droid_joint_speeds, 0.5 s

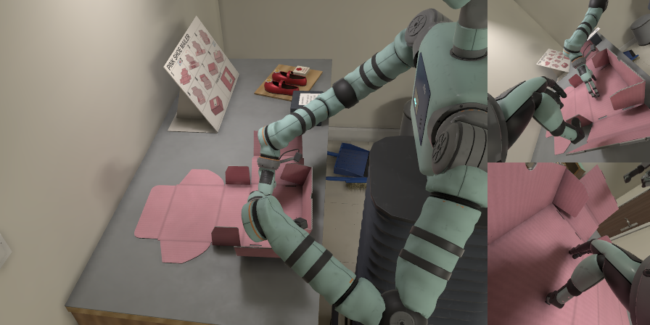R joints 39 21 -49 82 79 -66 -24, 440 8 13, 12 1 -99, 8 100 2, 81, tips 14 -8 102, 18 89 104, 3 90 106. L joints 18 45 -9 112 107 -86 -12, 416 203 174, 9 -22 -97, -37 90 -24, 30, tips 12 -10 91, 13 -68 92, 5 -37 62. Torso joints 343. Base. Camera 255 884 937, 20 -74 -64, -98 -19 -8

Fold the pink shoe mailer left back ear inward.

[0.00, 0.00, 0.00, 0.00, 0.00, 0.00, 0.00, 0.13, 0.000, 0.000, 0.000, 0.000, 0.000, 0.000, 0.000, 0.000, 0.000, 0.07, -0.07, -0.09, -0.03, -0.14, 0.03, 0.07, 0.68, 0.002, -0.010, 0.000, 0.002, 0.008, 0.002, 0.000, 0.000, 0.000, 0.000, 0.000, 0.000, 0.000]
